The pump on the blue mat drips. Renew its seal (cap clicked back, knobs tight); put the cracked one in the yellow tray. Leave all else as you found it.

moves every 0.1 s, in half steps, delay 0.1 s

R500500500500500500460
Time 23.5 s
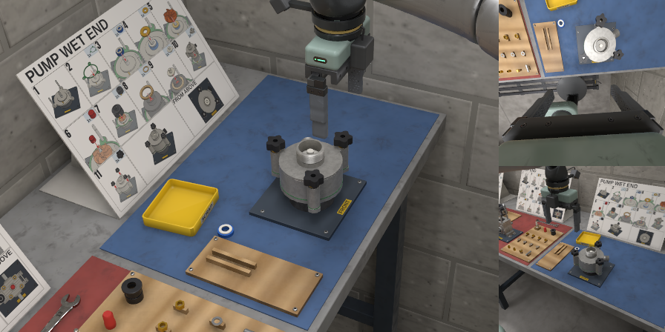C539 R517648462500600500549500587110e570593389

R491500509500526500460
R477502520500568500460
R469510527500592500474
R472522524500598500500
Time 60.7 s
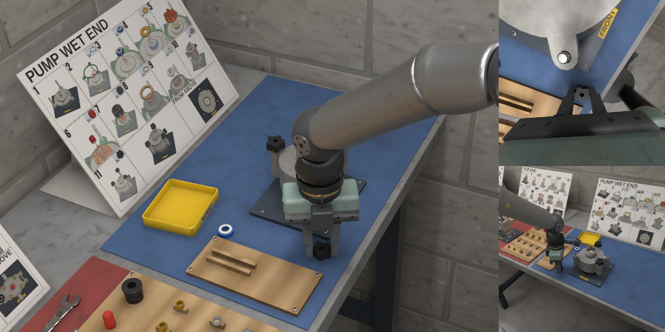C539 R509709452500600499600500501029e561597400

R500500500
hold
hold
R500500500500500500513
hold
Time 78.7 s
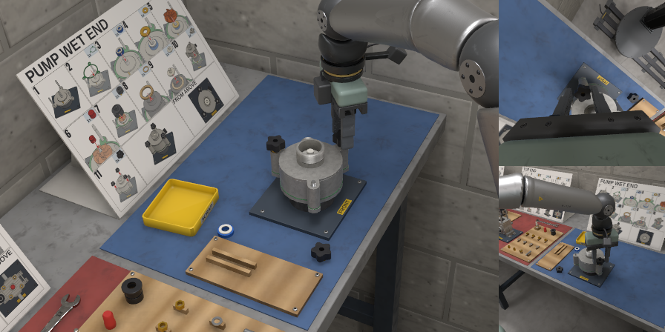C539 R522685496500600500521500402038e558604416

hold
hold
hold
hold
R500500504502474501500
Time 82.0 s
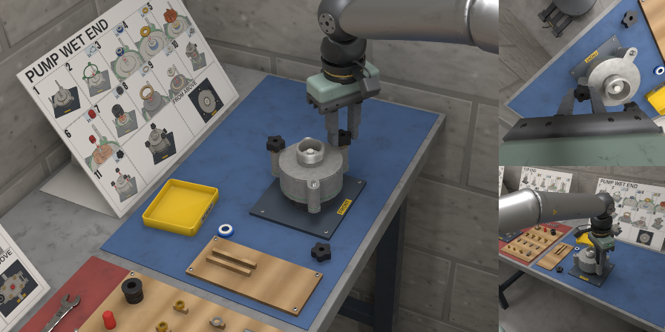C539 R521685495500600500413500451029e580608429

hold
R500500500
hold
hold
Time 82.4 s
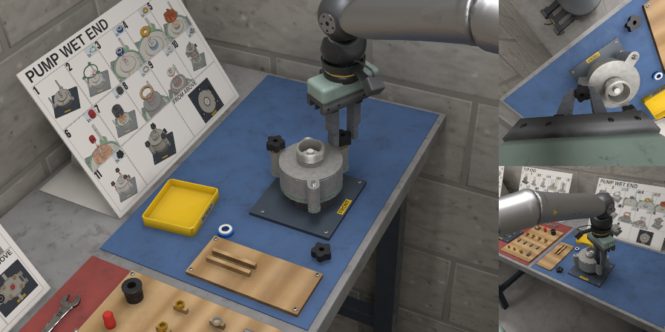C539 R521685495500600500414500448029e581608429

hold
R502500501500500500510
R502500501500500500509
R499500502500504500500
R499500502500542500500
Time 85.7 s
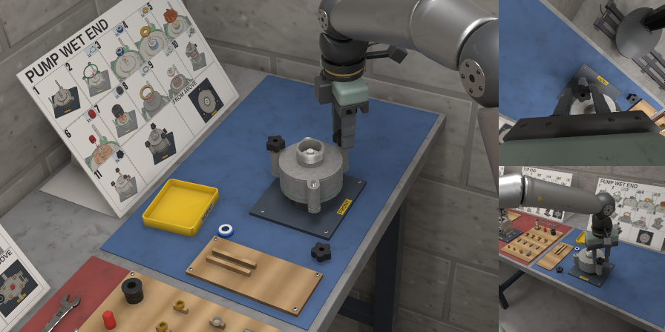C539 R522685496500600500523500403038e558603416

hold
hold
R498500504502496501500
R498500504502458501500
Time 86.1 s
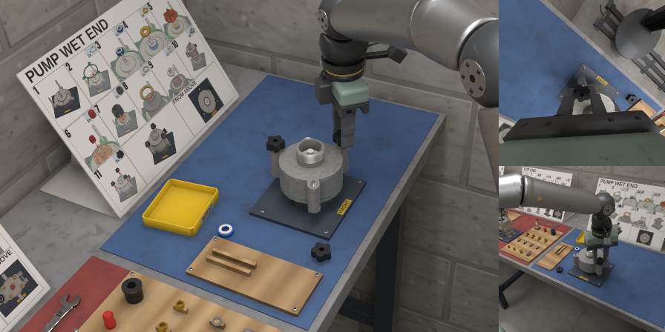C539 R522685495500600499524499403029e558603416

R498500504500414500500
R498500504502396501500
R499500502502390501500
R499500502500390500500
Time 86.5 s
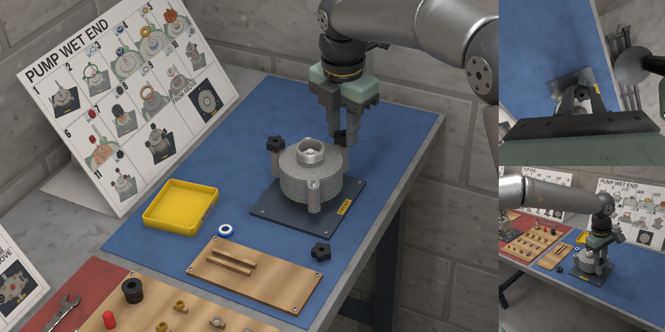C539 R522685495500600500576499436029e559603417

R499500502500390500500
R502500501499392502500e522502509
R502500501499392502500
R502500501499392502500
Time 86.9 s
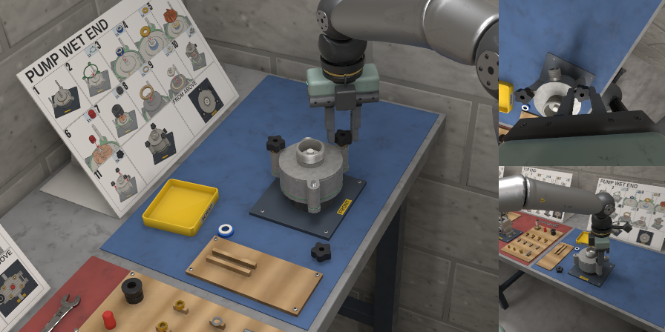C539 R521685495500600500599500514029e563604418

R502500501500390500500
R502500501500390500500
R504500502499392502500
R504500502499392502500
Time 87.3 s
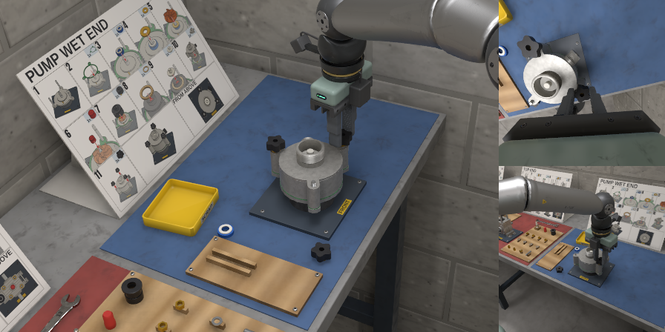C539 R521685495500600500555500583029e566604420

R504500502500392500500
R505500503500392500500e522504514
R504500504500392500500
R504500504500392500500
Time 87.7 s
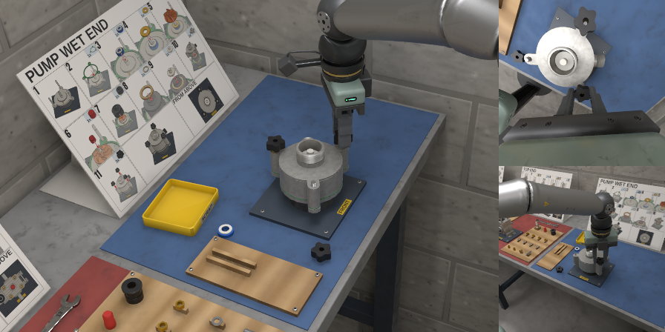C539 R521685495500600500475500597029e570605422

R504500504500392500500
R504500504500392500500
R504500506500392500500
R504500506500392500500
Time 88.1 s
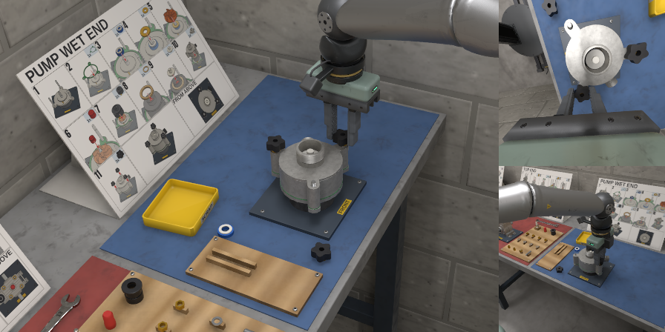C539 R521685495500600500412500547029e573605424

R504500506500392500500e526510520
R504500506502392501500
R501500507502396501500
R501500507500434500500
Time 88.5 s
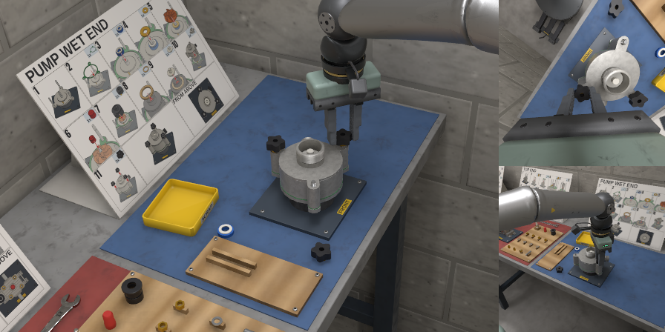C539 R521685495500600499406500466029e578607428

R501500507502478501500
R501500507502496501500
hold
hold
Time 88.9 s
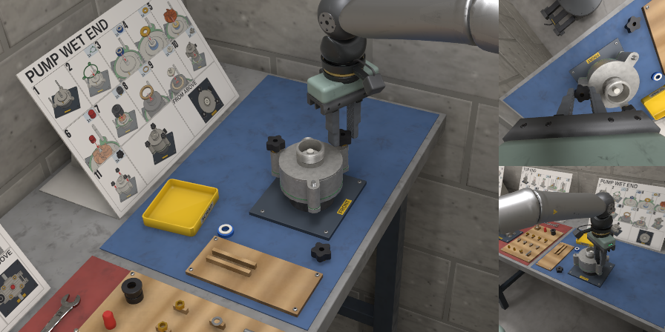C539 R522685495500600499415500447029e580608429

R499500502500500500500
hold
hold
hold
R500500500500500500500
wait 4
R500500500500500500510
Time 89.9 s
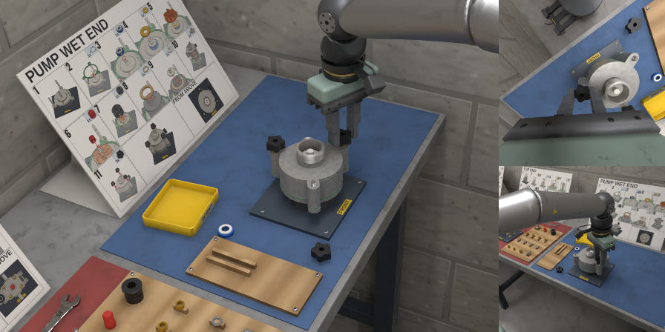C539 R522685495500600499416500446029e580608429

R500500500500500500509
hold
hold
R499500502502528501500
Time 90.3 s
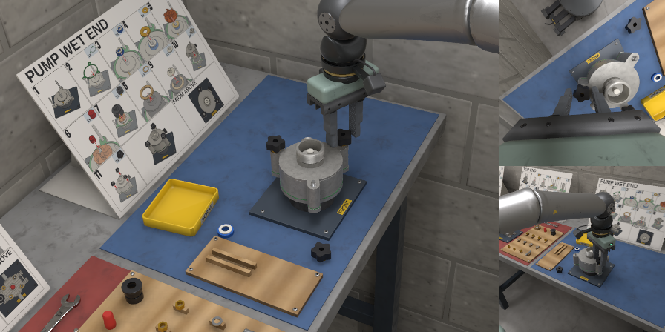C539 R522685495500600499416500446038e580608429

R500500504502574501500
R500500504500602500500
R499500502500608500500
R500500500500608500500
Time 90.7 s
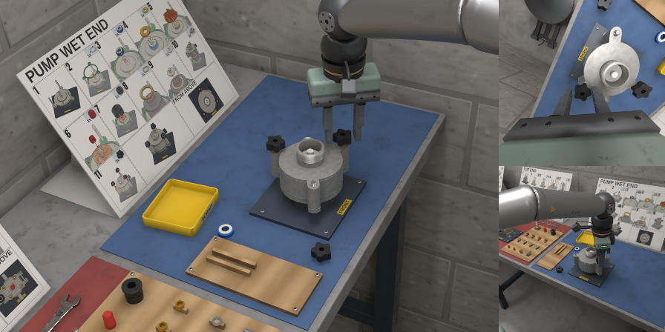C539 R521685496500600500400500502038e577607427

R500500500500608500500
R500500500500608500500
R500500500500608500500
R500500500500608500500
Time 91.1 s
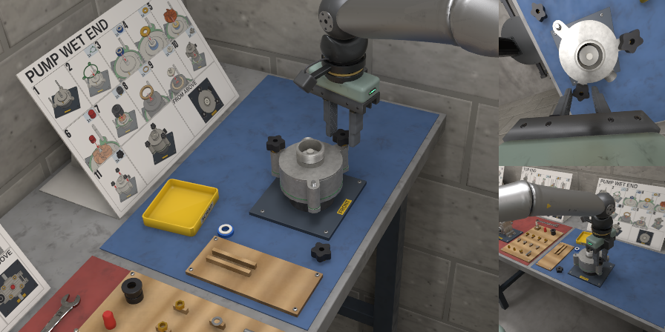C539 R522685495499600500434500575038e572605424

R500500500498608499500
R500500500498608499500e487498495
R500500500501608498500
R502500501501610498500
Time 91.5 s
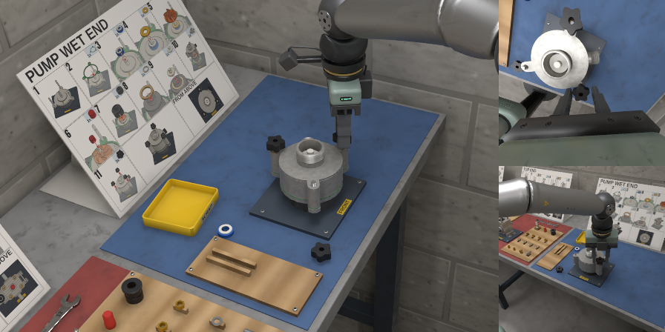C539 R522685496500600500512500599038e569604422

R498500499500608500500
R500500500500608500500
R500500500500608500500
R500500500500608500500
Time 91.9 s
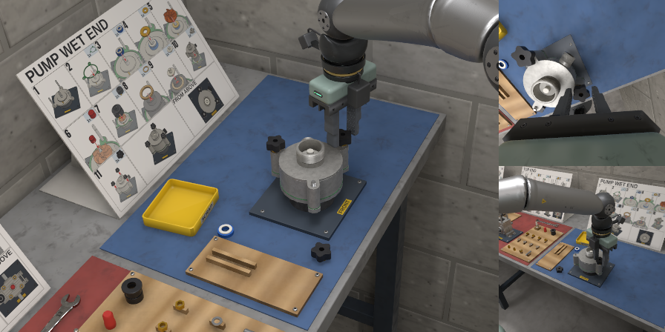C539 R522685496500600500582500558038e565604419

R500500500500608500500
R500500500500608500500e493500496
R500500500500608500500
R502500501500610500500
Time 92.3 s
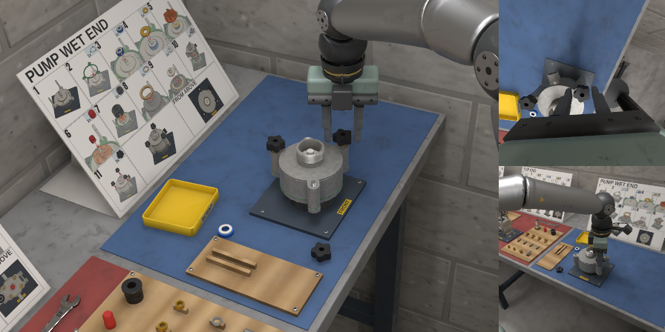C539 R522685496500600500598500478038e562603418

R498500499500608500500
R500500500500608500500
R500500500500608500500
R498500499500584500500
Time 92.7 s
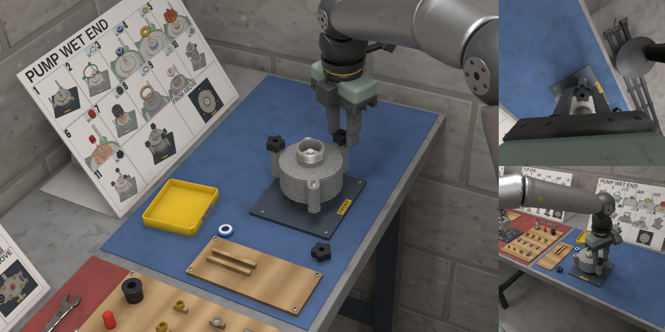C539 R522685496500600500549500413038e559603417

R500500500500540500500
hold
hold
R500500500500498500463
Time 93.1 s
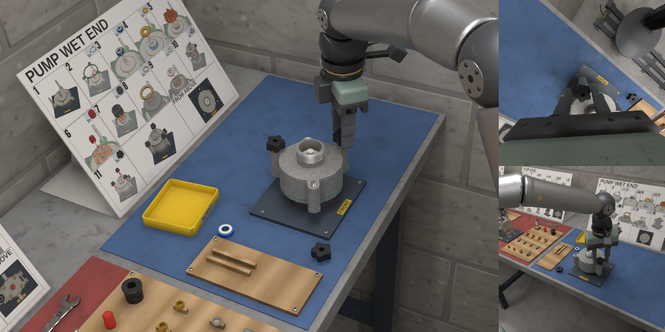C539 R522685496500600500523500403038e557603416

hold
hold
hold
R498500504502476501500
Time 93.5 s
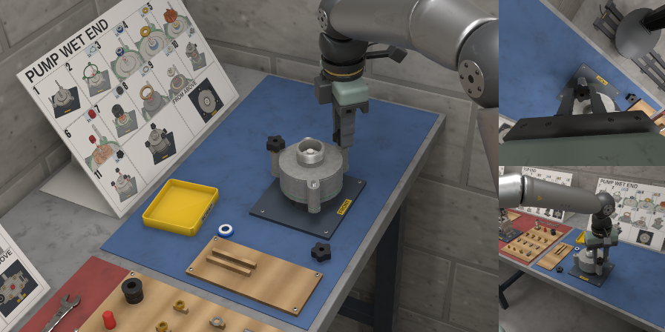C539 R522685495500600499523499403029e557603416

R498500504502436501500
R499500502502408501500
R499500502502400501500
R499500502502398501500
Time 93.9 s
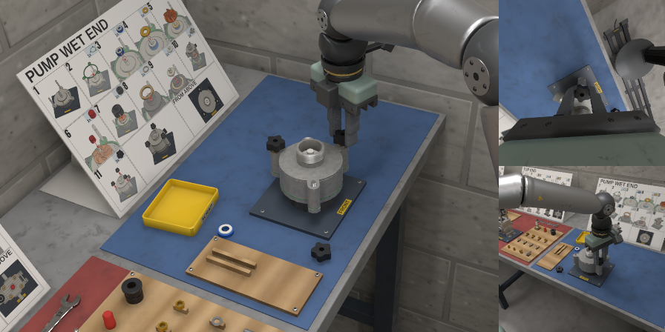C539 R522685495500600499568499427029e559603416

R499500502500398500500e520500510
R499500502500398500500
R501500503499400502500
R502500501499400502500
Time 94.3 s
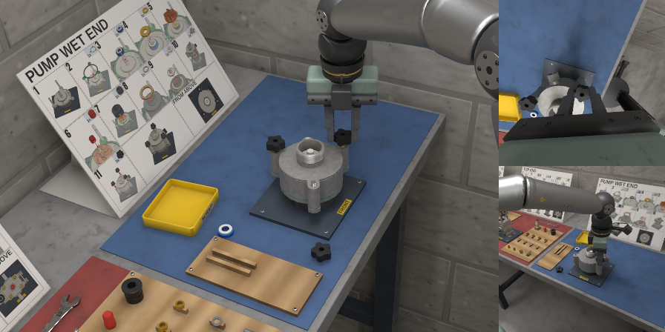C539 R521685495501600500600499496029e562603418

R502500501499398502500
R502500501499398502500
R502500501499400502500
R502500501499400502500
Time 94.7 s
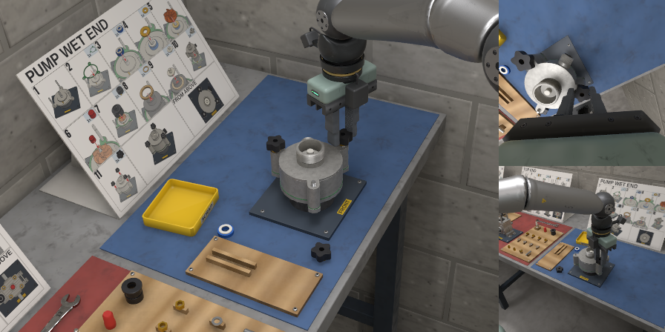C539 R521685495501600500574500568029e565604420

R504500502499400502500
R504500502499400502500
R504500502500398500500
R503500504500398500500e522506514
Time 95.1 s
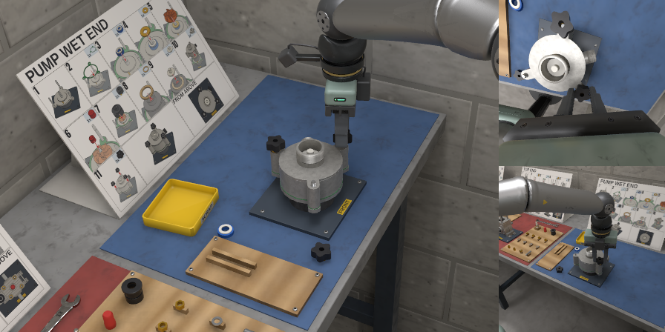C539 R521685495500600500505500600029e568604421

R503500504500400500500
R503500504500400500500
R503500504500400500500
R503500504500400500500
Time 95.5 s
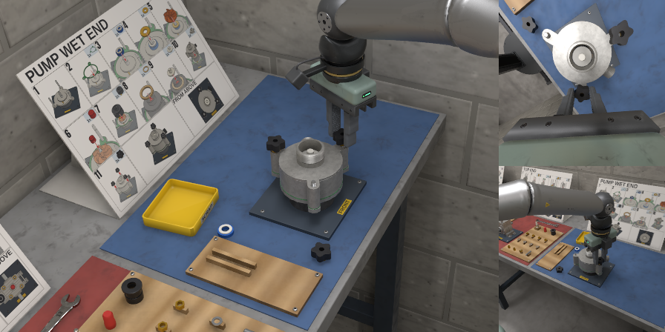C539 R521685495500600500434500575029e572605423

R502500505500400500500
R502500505500398500500
R502500505500398500500
R502498505500422500500
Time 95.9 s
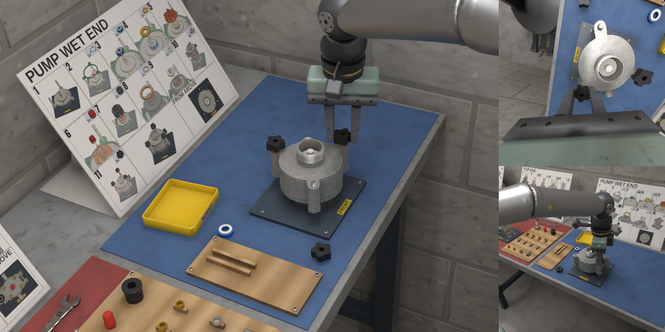C539 R521685495500600500400500506029e575606425

R502496505500464500500
R502494505
hold
hold
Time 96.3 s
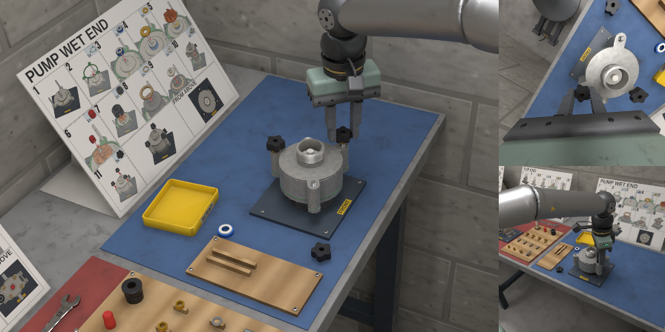C539 R522684495500600499402500480029e577607427

hold
R498500499
hold
hold
R500494500
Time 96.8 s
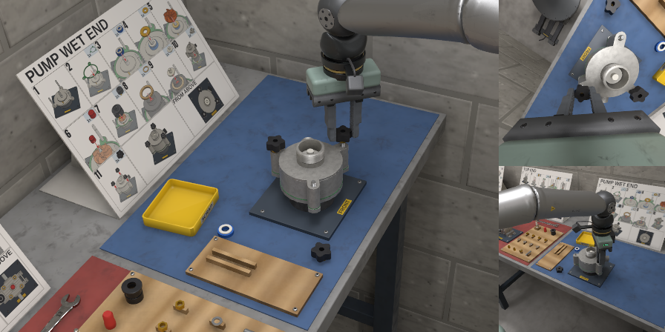C539 R522684496500600500402500481029e577607427

R502488501500506500500
R513482509500536500500
R527482518500570500500
R539490524500588500500e502498496
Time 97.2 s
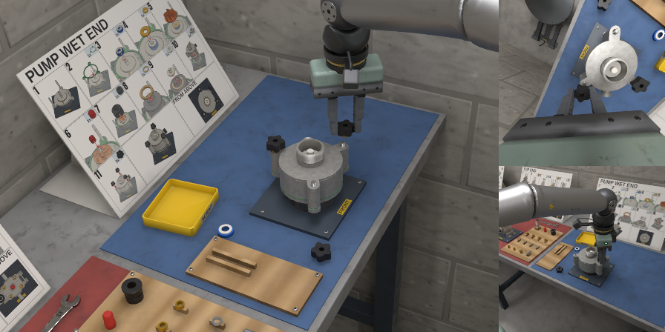C539 R524681497500600500400500500029e577606426

R544500529501596498500e504500502
R546510532501598498500
R545516531500598500500
R542524528500598500500
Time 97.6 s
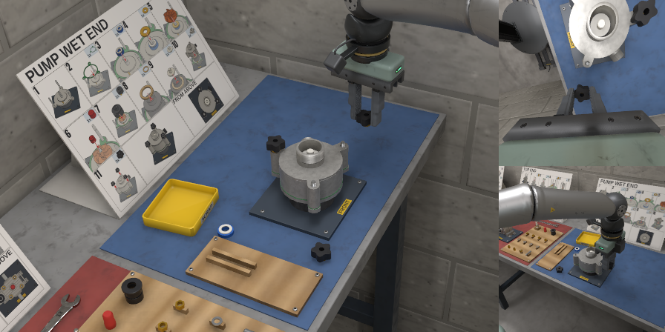C539 R533682503500600500426500568029e577606426

R539530524500598500500
R534538522501598498500
R529544519501598498500
R520550514500598500500
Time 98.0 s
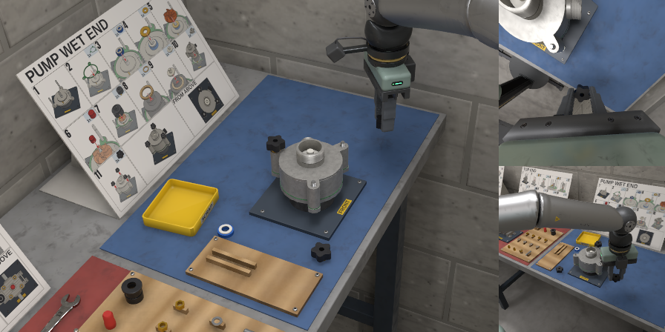C539 R541689509500600500493500600029e576607428

R515552510500598500500
R510554507500600500500
R505556503500592500500
R502550501500556500500
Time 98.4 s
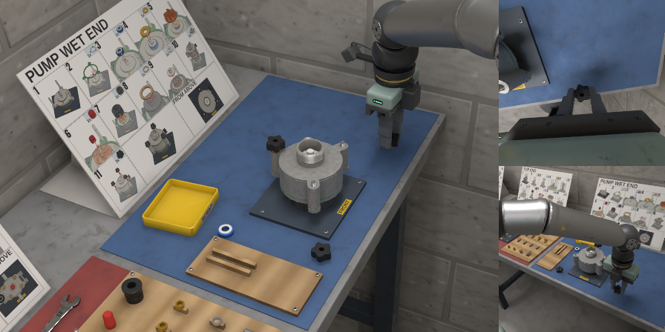C539 R544701511500600500564500577029e572609431

R500542500
R500526500
R500512500
R501504498500500500500
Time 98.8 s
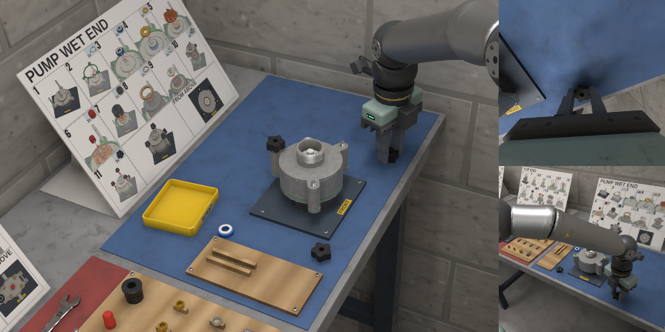C539 R544709511500600500575500566029e570611433

hold
hold
R500502500500500500513
hold
hold
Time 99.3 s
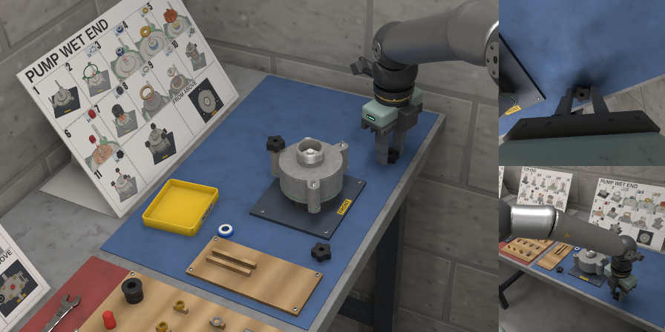C539 R545709511500600500575500566042e570611433

hold
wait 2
R500480500e507496495
R500456500500508500503e507490486
R496432498500544500500e494484477
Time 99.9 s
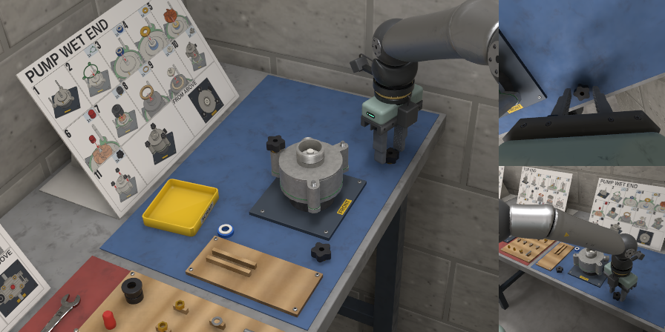C539 R545706511500600500576500565042e571611433

R486418497500580500500e483482471
R473416491500596500500
R459422488500598500500
R441436484498598499500
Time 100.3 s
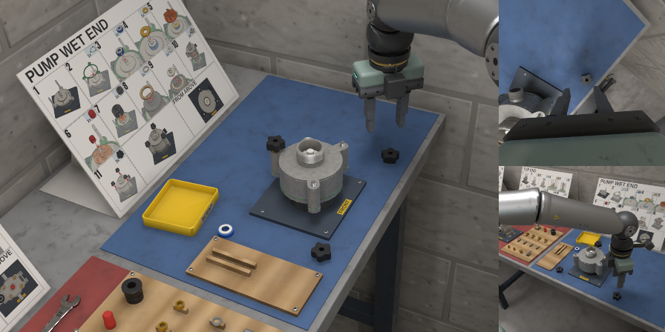C539 R540688510500600500599500511045e568607427

R429452477498600499500
R420470476500600500500
R414482475500598500500
R412494474500598500500
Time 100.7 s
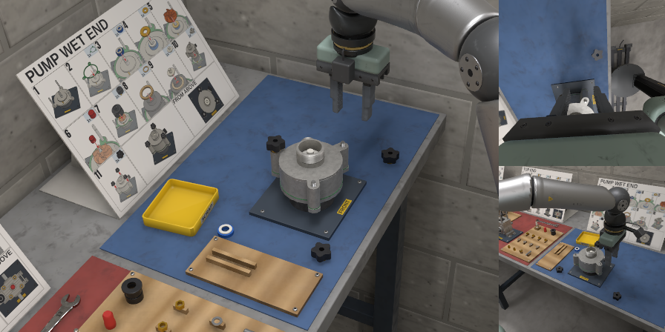C539 R524679505500600500579500439045e559606422

R412500474500600500500
R412502474500600500500
R412502474500598500500
R421508474500590500500e460514495
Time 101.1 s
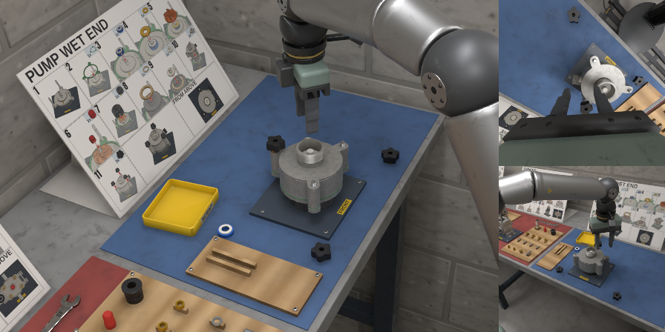C539 R504679499500600500515500401045e549608420

R434510480502576501500
R462508490502546501500
hold
hold
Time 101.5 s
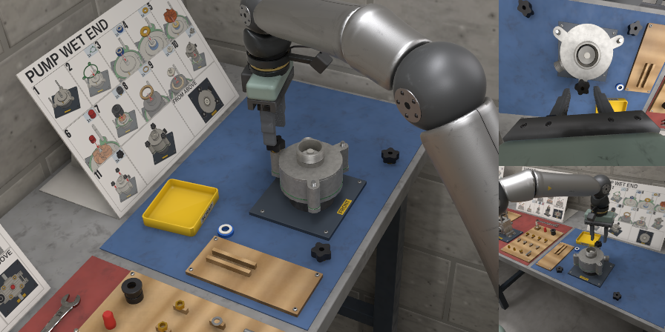C539 R493680495500600500470500405045e541611419

hold
R500508500500524500500
R500516500500544500500
R500522500498530499500
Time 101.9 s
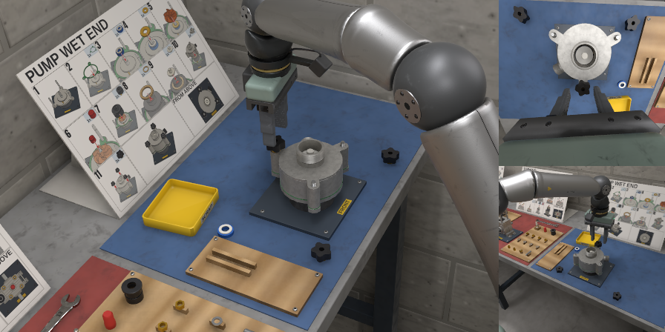C539 R493681495500600500458500409045e541611419

R500524500
R501520503
R500510500502500501460
R500502500500500500460
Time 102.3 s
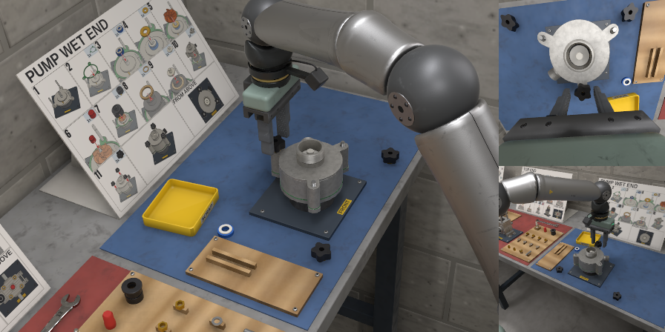C539 R493686495500600500450500413045e539612419

R500500500500500500460
hold
hold
R503498504502500501490
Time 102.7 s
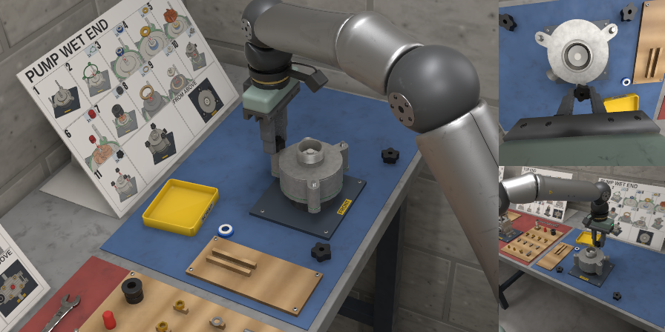C539 R493686495500600499450499413029e539612419

R503498504502500501490
R503498504500500500490
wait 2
R503498504500456500500
R503498504500412500500
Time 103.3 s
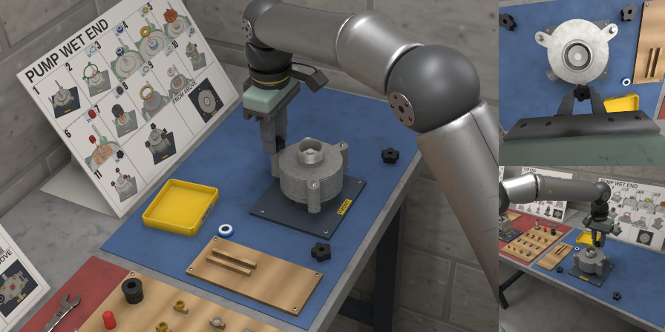C539 R493686495500600499455499411029e539612419

R503498504502398501500
R503498504502398501500
R503498504502396501500
R503498504502396501500
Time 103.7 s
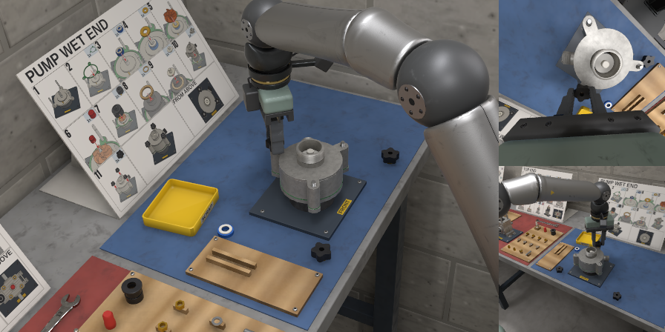C539 R493686495500600499529499404029e542612421

R503498504500396500500
R503498504500396500500e523500516
R503498504499396502500
R503498504499396502500
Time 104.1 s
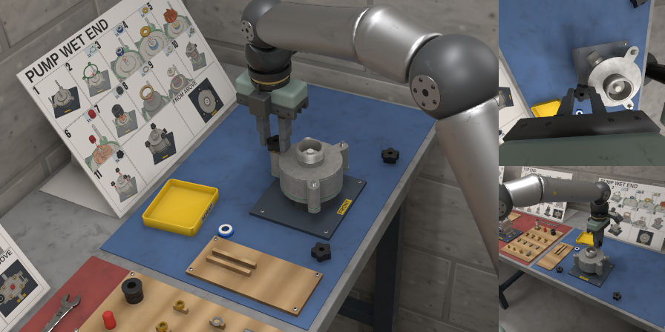C539 R493686495500600500589499454029e546611424

R502498505502396501500
R502498505502396501500
R502498505501396503500
R502498505499396502500
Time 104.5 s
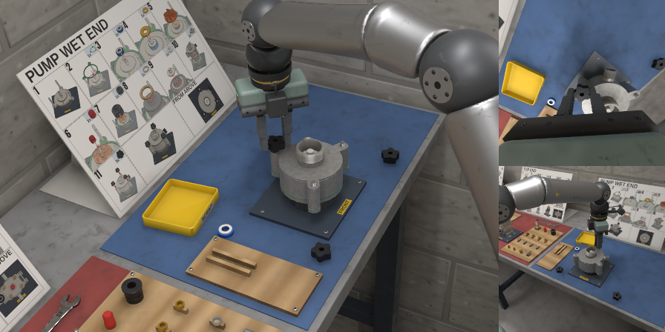C539 R493686495501600500595500531029e549612426

R502498505499396502500
R502498505501396503500
R502498505501396503500
R500498504499396502500e522506518
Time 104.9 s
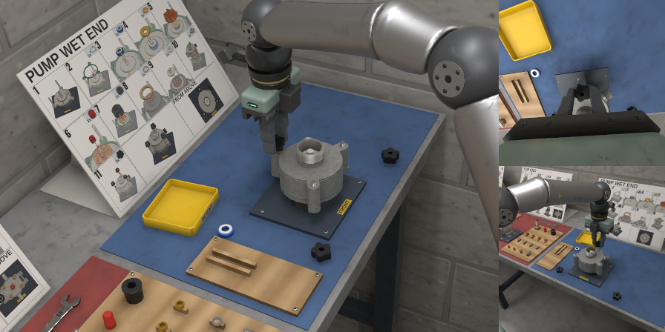C539 R493686495501600500545500589029e552612429

R500498504499396502500
R501498503499398502500
R501498503499396502500
R501498503499396502500
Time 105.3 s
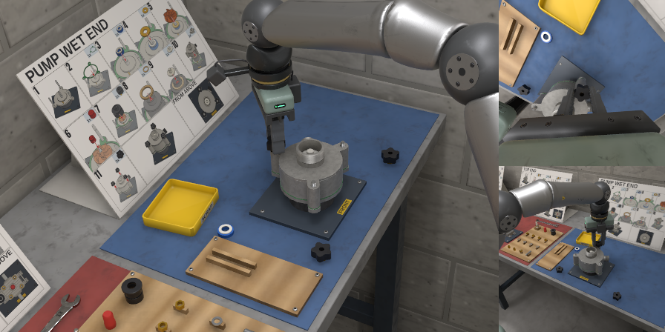C539 R493686495500600500469500595029e556613432

R501498503499396502500
R501498503499396502500
R501498503499396502500e520514522
R501498503500396500500
